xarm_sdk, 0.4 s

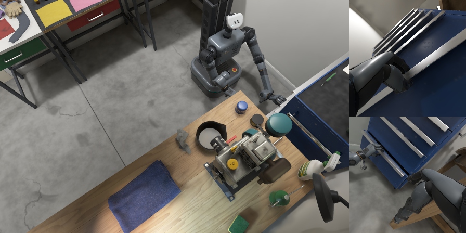R 466 -233 484, 18 9 -98, 92 35 20, 96, tips 17 -13 122, 29 106 124, 6 107 125, -18 107 121. L 724 157 338, 100 1 -4, -4 2 -100, 13, tips 17 -34 122, 25 -63 123, 6 -63 123, -14 -63 121. Base. Camera 939 -1036 2045, -36 19 -91, 55 83 -5
right.set_servo_cartesian([465.9, -233.4, 484.4, 168.4, -0.9, 110.8])
right.set_gripper_position(850)
right.move_thumb(16.9, -13.1, 121.8)
right.move_index(29.1, 105.9, 123.5)
right.move_middle(5.6, 106.9, 124.6)
right.move_ring(-18.0, 107.0, 121.3)
left.set_servo_cartesian([724.0, 156.7, 338.1, -92.5, 0.9, -89.2])
left.set_gripper_position(113)
left.move_thumb(17.4, -34.0, 121.6)
left.move_index(25.0, -63.0, 123.1)
left.move_middle(5.6, -63.4, 123.1)
left.move_ring(-14.0, -62.9, 121.2)
base.move(0.0, 0.0, 0.0)

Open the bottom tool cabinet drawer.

right.set_servo_cartesian([465.6, -233.4, 484.8, 168.4, -0.9, 110.8])
left.set_servo_cartesian([695.3, 156.0, 338.8, -93.1, 0.8, -89.3])
left.set_gripper_position(0)
left.move_thumb(20.4, -61.0, 109.1)
left.move_index(24.1, -47.0, 117.1)
left.move_middle(5.6, -57.1, 120.7)
left.move_ring(-13.2, -57.9, 119.6)
